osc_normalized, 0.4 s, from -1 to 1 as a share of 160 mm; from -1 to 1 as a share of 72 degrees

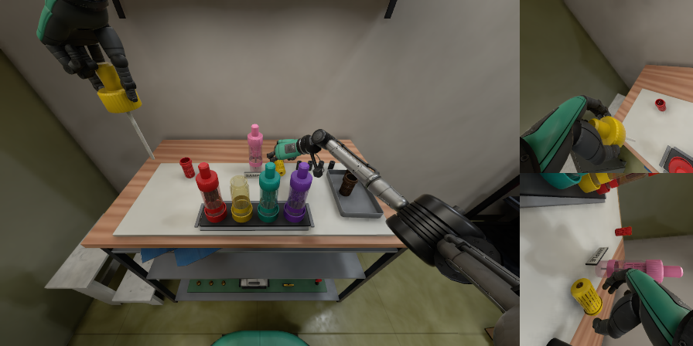R 702 -89 77, 65 5 -76, -7 100 0, 55, tips 15 12 124, 24 82 125, 6 82 126, -10 40 66, -21 39 59. L 463 265 419, 0 -1 -100, -46 -89 1, 50, tips 15 -13 125, 24 -76 125, 7 -79 126, -11 -43 56, -22 -42 51. Base. Head 0 38. Camera 117 0 521, 75 0 -67, 0 -100 0

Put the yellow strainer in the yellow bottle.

[0.011, 0.003, -0.182, 0.003, 0.000, 0.003, -0.11, 0.000, 0.000, 0.000, 0.000, 0.000, 0.000, 0.000, 0.000, 0.000, 0.000, 0.000, 0.000, 0.000, 0.000, 0.000, 0.000, 0.000, 0.000, 0.000, 0.000, 0.000, 0.27, 0.000, 0.000, 0.000, 0.000, 0.000, 0.000, 0.000, 0.000, 0.000, 0.000, 0.000, 0.000, 0.000, 0.000, 0.000, 0.000, 0.000, 0.000, 0.000, 0.000]
